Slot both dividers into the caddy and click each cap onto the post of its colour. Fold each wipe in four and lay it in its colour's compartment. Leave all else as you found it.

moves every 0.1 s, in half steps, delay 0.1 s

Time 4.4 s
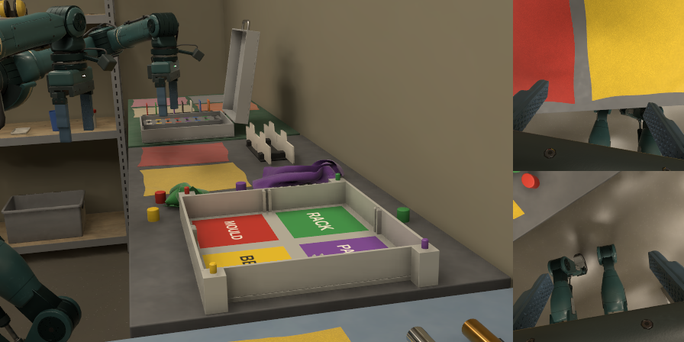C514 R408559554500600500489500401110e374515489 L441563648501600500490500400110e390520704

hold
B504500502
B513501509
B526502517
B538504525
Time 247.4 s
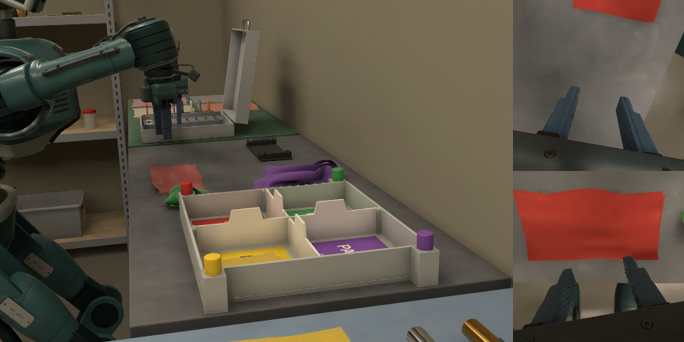C514 R441574621500600500534500406056e449514547 L437575681500600500402500481044e386530735

R506492517500528500500 L512494528
R503494512501520502503 L508496521
L504496511
R501500502500502500500
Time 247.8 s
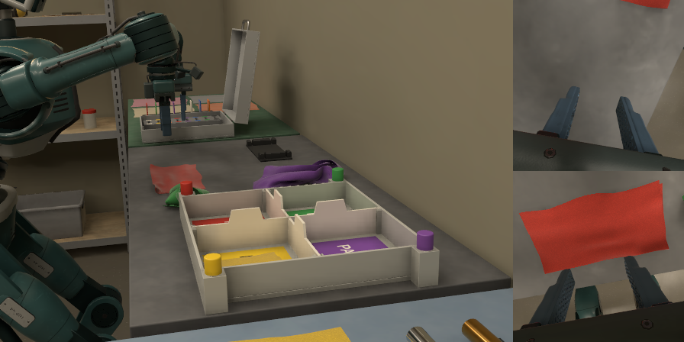C514 R442573623500600500519500402059e449513549 L439574685500600501402500481044e384530736

hold
hold
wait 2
R503512501
R505528501
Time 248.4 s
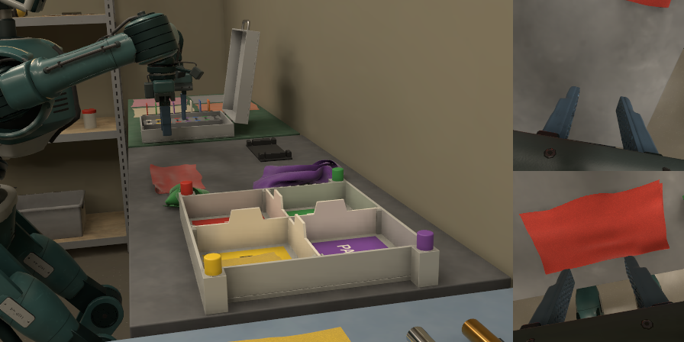C514 R442573624500600500519500402059e449513550 L439574685500600501402500481044e384530736

R508544502
R510554501
R511560503
R511562503
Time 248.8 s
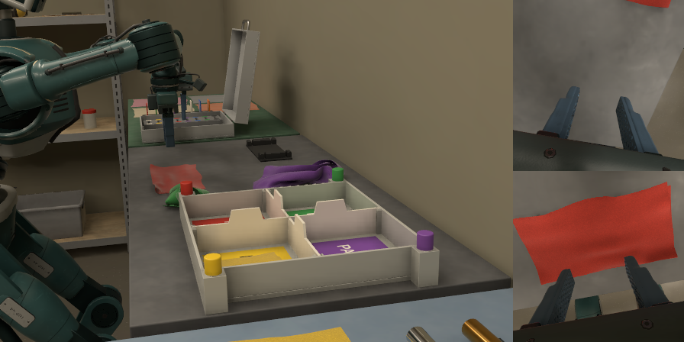C514 R444583624500600500519500402059e451519551 L439574685500600501402500481044e384530736

R507562503e505526509
R503560501
R500548500
R500536500
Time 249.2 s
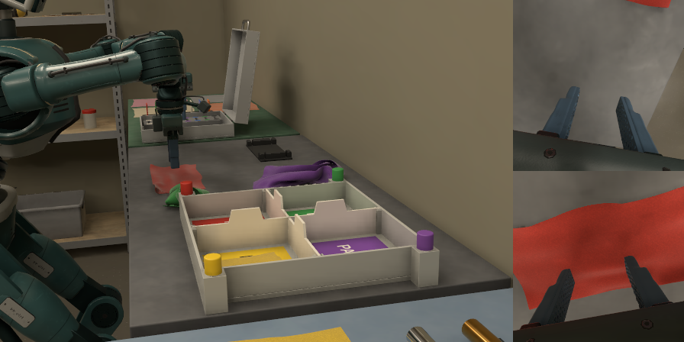C514 R445596624500600500519500402059e452525552 L439574685500600501402500481044e384530736

R500524500
R500514500
R500510500
R500510500
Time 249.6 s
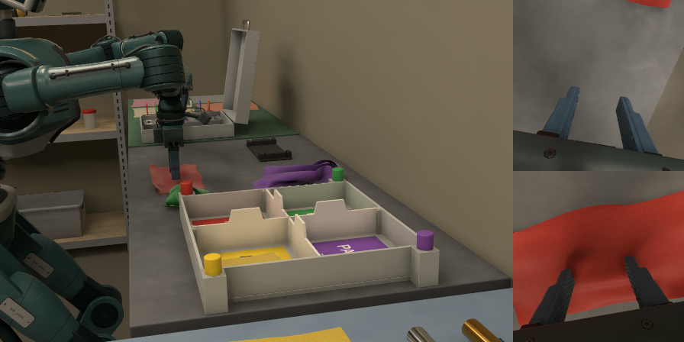C514 R445601624500600500519500402059e452527552 L439574685500600501402500481044e384530736

R500510500
R500510500
hold
L500502500498500501500
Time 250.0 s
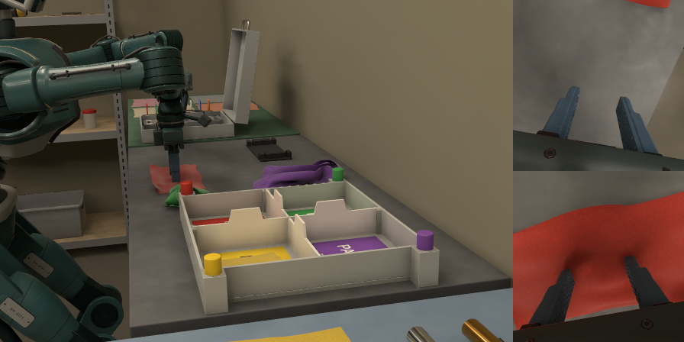C514 R445602624500600499519499402059e452528553 L439574685500600501402500481044e384530736

hold
hold
R500508500501500502496
hold
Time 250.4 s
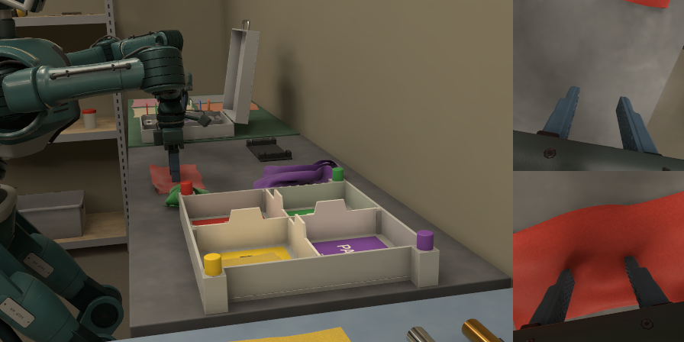C514 R445602624500600499519499402059e452528553 L439574685500600500402500481044e384530736

hold
hold
R500508500502500499496
R500510500
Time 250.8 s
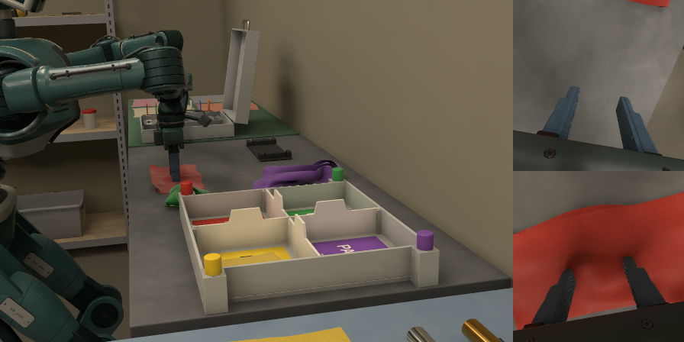C514 R445602624500600499519499402052e452528553 L439574685500600500402500481044e384530736

R500510500501500502496
hold
R500510500501500502495
hold
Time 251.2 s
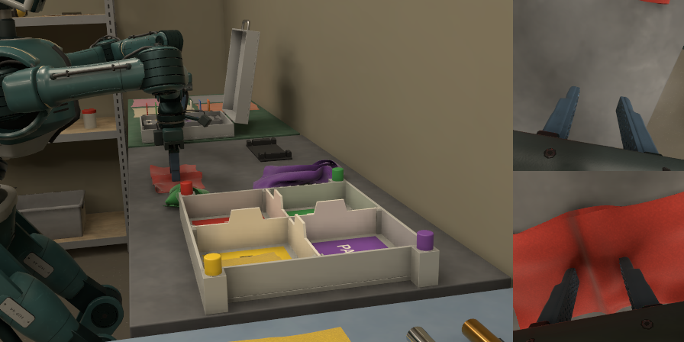C514 R445602624500600499519499402043e452528553 L439574685500600500402500481044e384530736

hold
hold
R500510500503500501496
hold
hold
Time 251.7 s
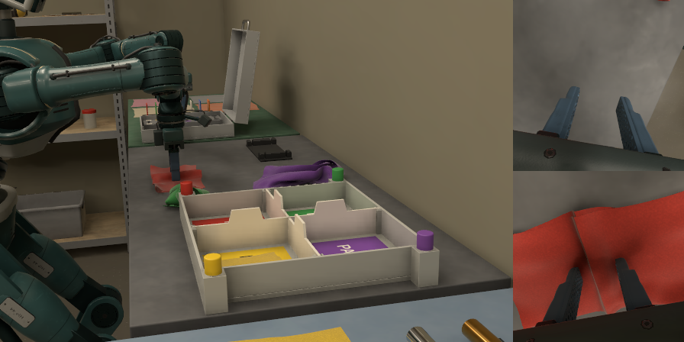C514 R445602624500600499519499402040e452528553 L439574685500600500402500481044e384530736

hold
R500510500500500500496
hold
hold
hold
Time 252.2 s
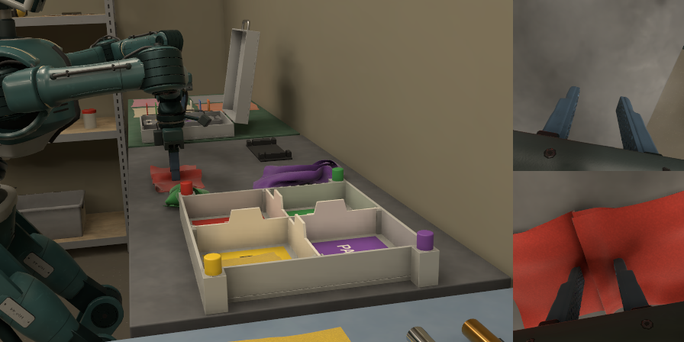C514 R445602624501600499519499402036e452528553 L439574685500600500402500481044e384530736

R499510498501500502496
hold
hold
hold
R500510500501502502496
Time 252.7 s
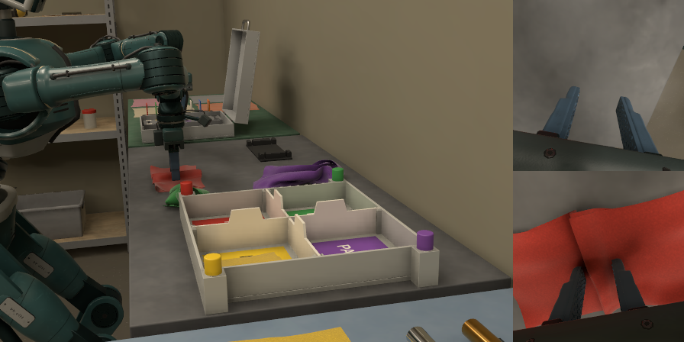C514 R445602624500600499519499402032e452528553 L439574685500600500402500481044e384530736

hold
hold
hold
R499510498500500500495
hold
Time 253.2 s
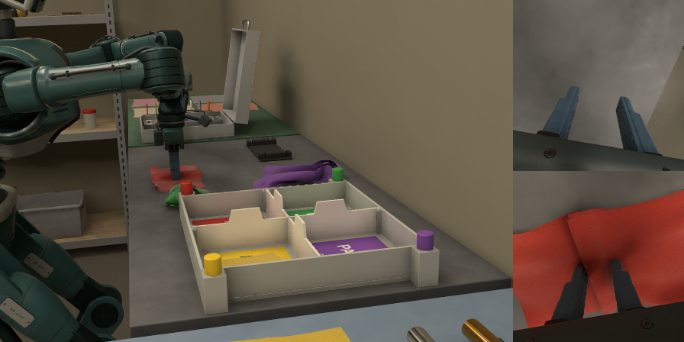C514 R445602624500600499519499402024e452528553 L439574685500600500402500481044e384530736

hold
hold
R500510500501500502496
hold
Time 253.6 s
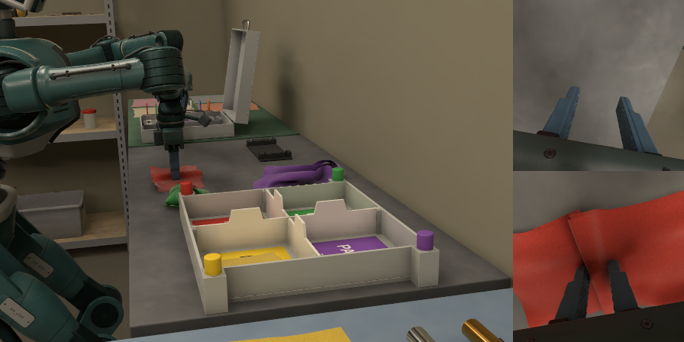C514 R445602624500600499519499402020e452528553 L439574685500600500402500481044e384530736

hold
hold
R498510501500500500496
hold
R499508498
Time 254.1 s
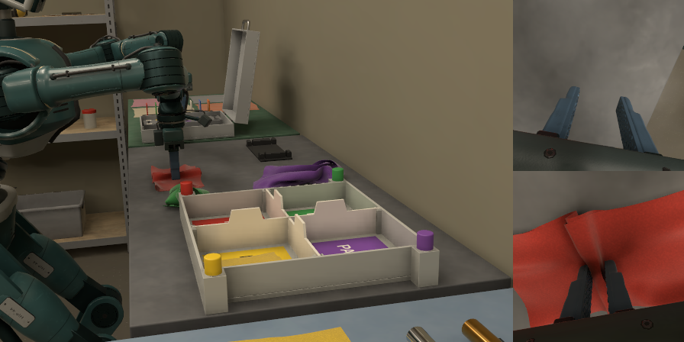C514 R445602624501600499519499402016e452528553 L439574685500600500402500481044e384530736

hold
R499510498501500502495
hold
hold
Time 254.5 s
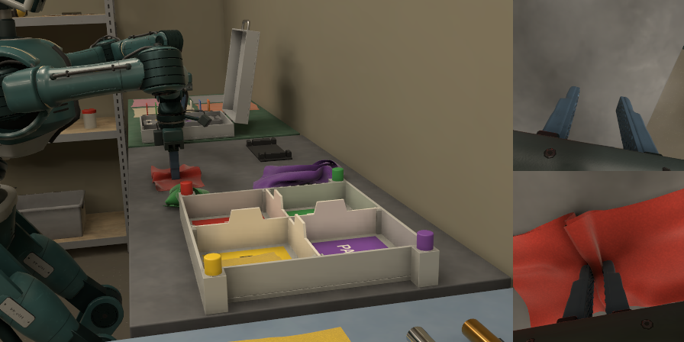C514 R445602624500600499519499402013e452528553 L439574685500600500402500481044e384530736

hold
R500510500500500500496
hold
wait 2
R499508498501500502494
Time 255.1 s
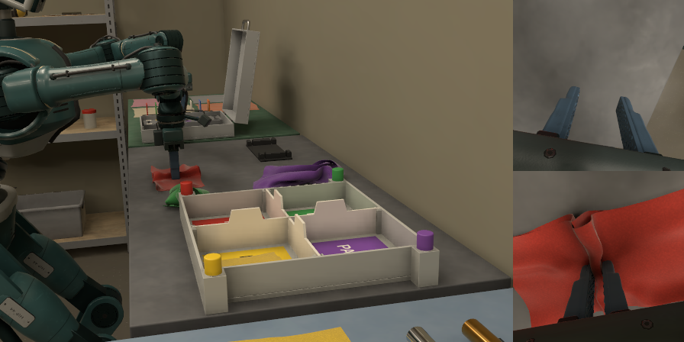C514 R445602624501600499519499402012e452528553 L439574685500600500402500481044e384530736

R499508498501500502494
R499510498500500500495
R499510498500500500495
hold
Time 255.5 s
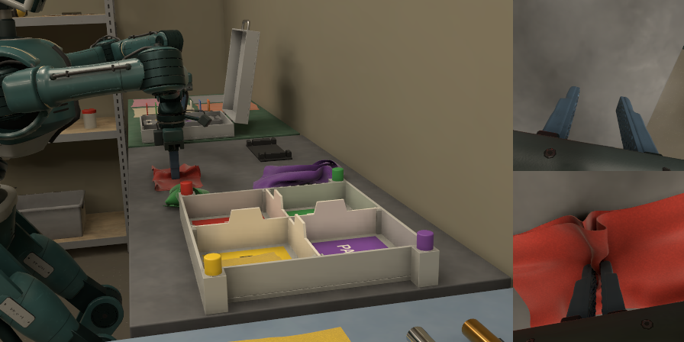C514 R445602624501600500519500402008e452528553 L439574685500600500402500481044e384530736

hold
R499502498
R500494500
R500482500
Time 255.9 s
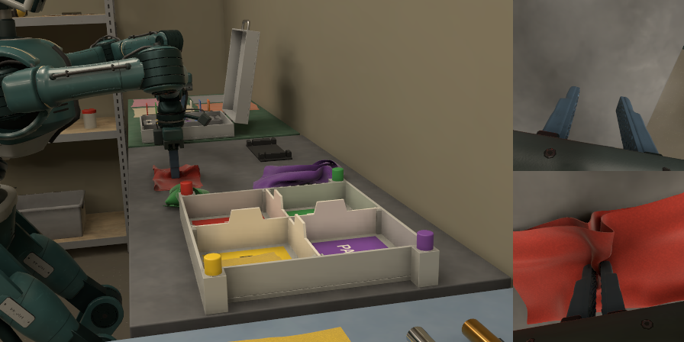C514 R445601624500600500519500402008e452528552 L439574685500600500402500481044e384530736

R498470501
R498462501e496474498
R499462498
R499462498
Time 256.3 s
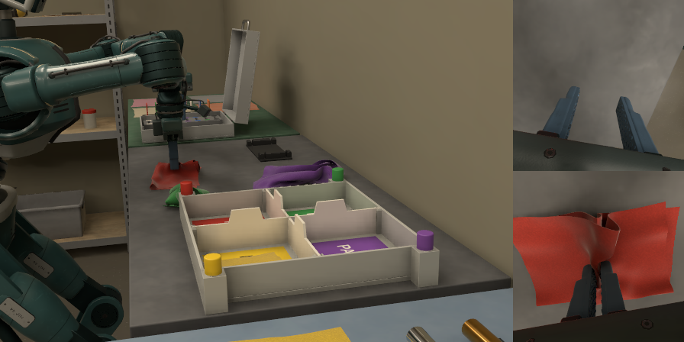C514 R445594624500600500519500402008e452523552 L439574685500600500402500481044e384530736

R500462500
R501462502
R502464499
R500470500
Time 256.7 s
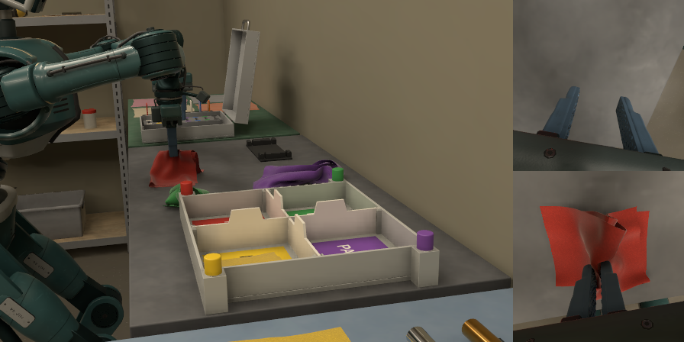C514 R445585624500600500519500402008e451519551 L439574685500600500402500481044e384530736

R500480500
R500490500
hold
hold
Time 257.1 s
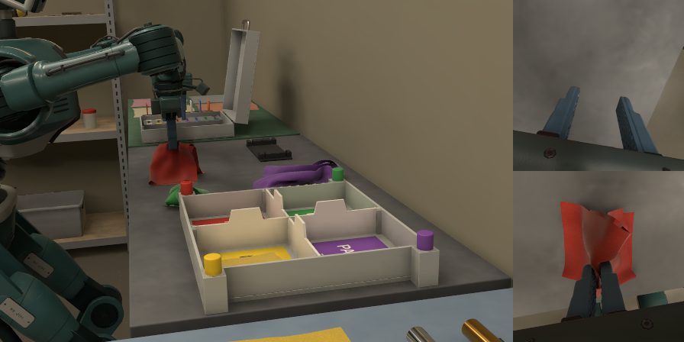C514 R445583624500600500519500402008e451518551 L439574685500600500402500481044e384530736

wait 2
R502486499
R503468498
R504450495
R504438495e490466492
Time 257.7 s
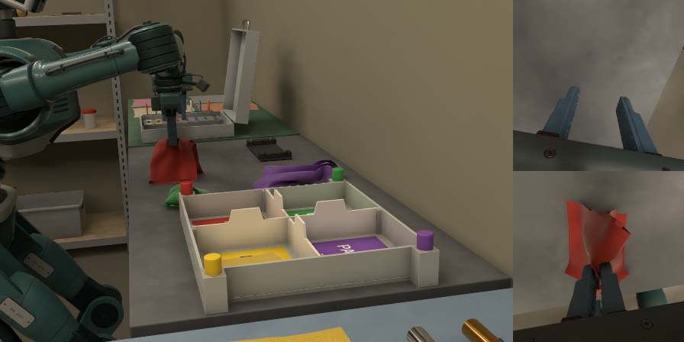C514 R446578624500600500519500402008e450516549 L439574685500600500402500481044e384530736

R506432494e489464490
R506434491e489468490
R509442483e490476483
R512450477e491482477
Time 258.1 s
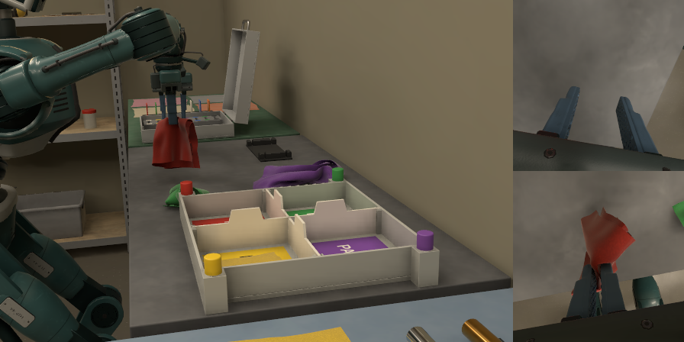C514 R447564622500600500519500402008e448509547 L439574685500600500402500481044e384530736

R515460467e491486470
R516472460
R520482448
R523492442
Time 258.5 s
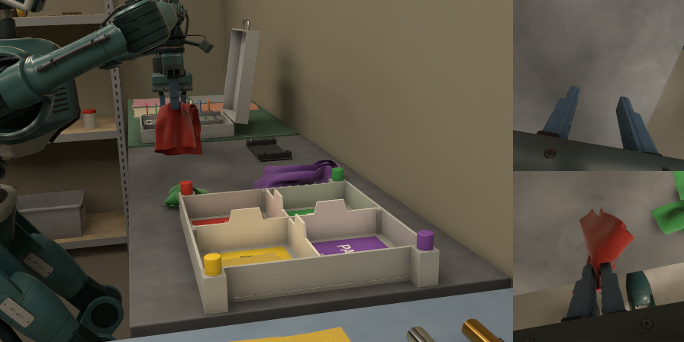C514 R450556614500600500519500402008e446507539 L439574685500600500402500481044e384530736

R523498437
R525500436
R525500433
R525500433e480506444
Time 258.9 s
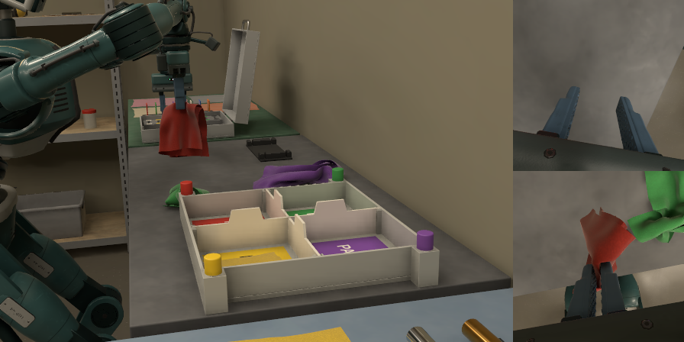C514 R455555601500600500519500402008e443510526 L439574685500600500402500481044e384530736

R525500433
R525500433
R525500433
R526500435
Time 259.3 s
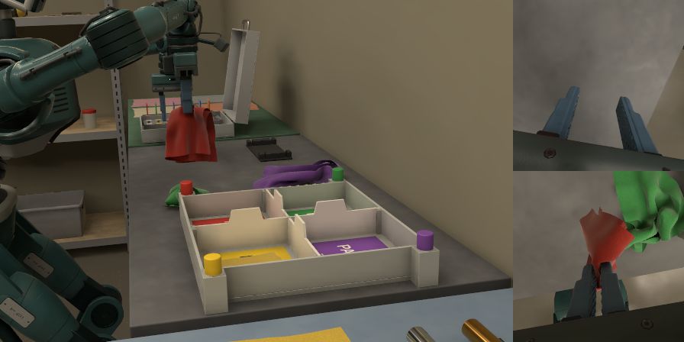C514 R461555586500600500519500402008e439513514 L439574685500600500402500481044e384530736

R526500435
R525500433
R525498433
R525498433499500498500e473508463
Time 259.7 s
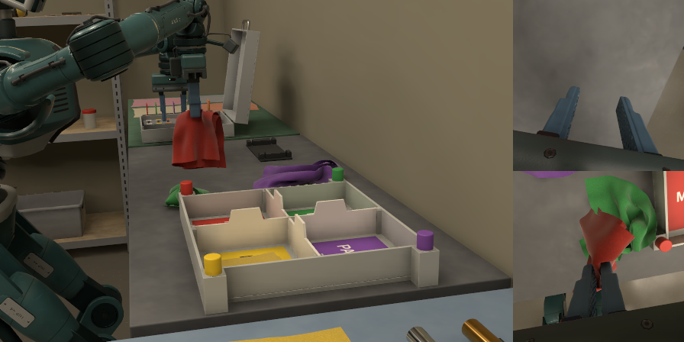C514 R466555572499600500519500402008e434516505 L439574685500600500402500481044e384530736

R525500433e472506465
R523500434
R523500434
R525500433
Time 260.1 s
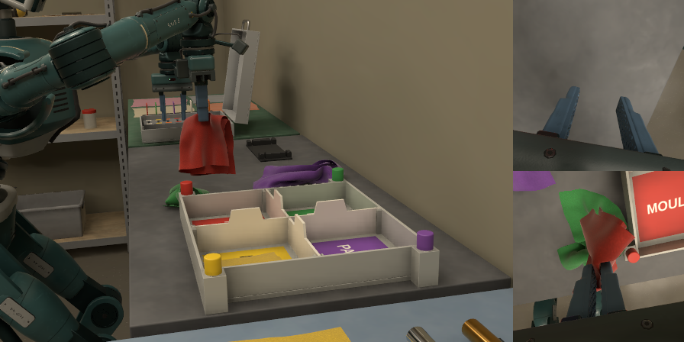C514 R471555557500600500519500402008e428518498 L439574685500600500402500481044e384530736

R526500435
R526500435
R525500433
R525500436
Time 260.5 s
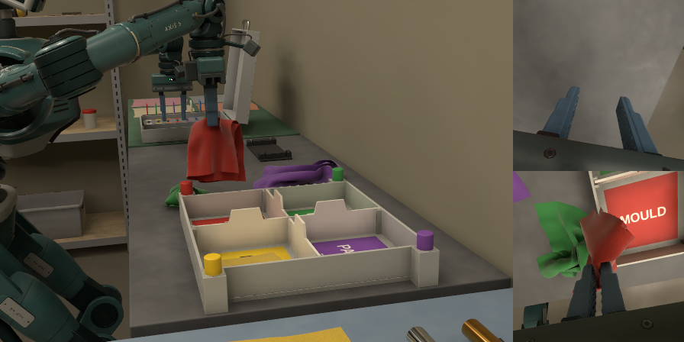C514 R477555543499600500519500402008e424521494 L439574685500600500402500481044e384530736

R518500449
R513500464
R506500480
hold
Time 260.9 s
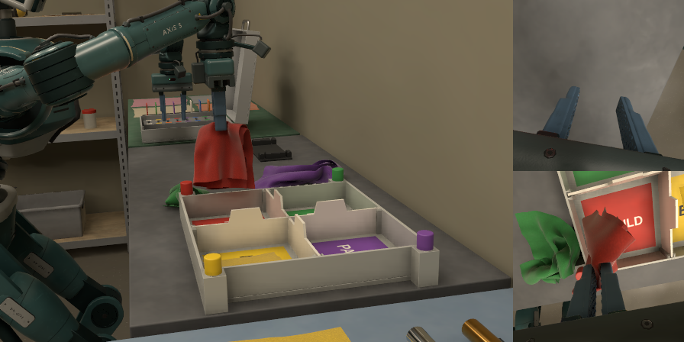C514 R480555533499600500519500402008e422522492 L439574685500600500402500481044e384530736

hold
hold
hold
hold
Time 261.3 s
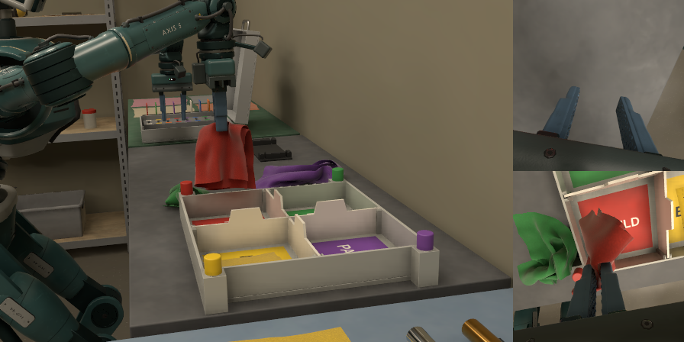C514 R480555533500600500519500402008e422522492 L439574685500600500402500481044e384530736

hold
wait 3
R502508499
R504518500e496498498
R506528499
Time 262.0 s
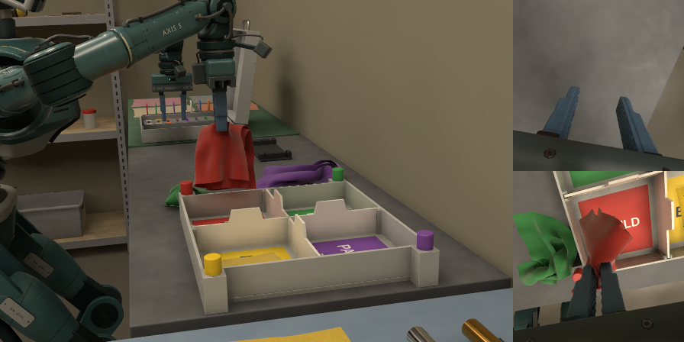C514 R481556533500600500519500402008e422522492 L439574685500600500402500481044e384530736

R505532497
R505538497
R503538498
R502536503
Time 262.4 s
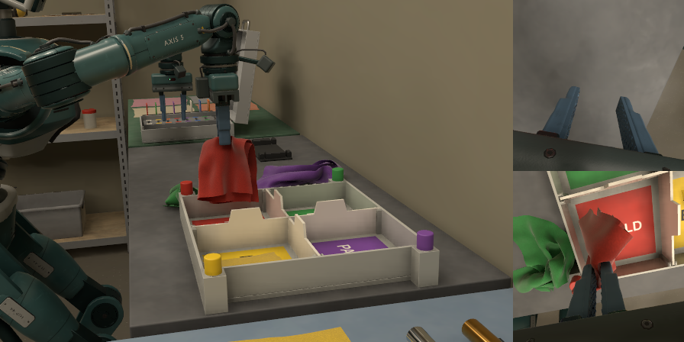C514 R482564532499600500519500402008e422525491 L439574685500600500402500481044e384530736

R499534510
R496530516
R496526521
R496520521
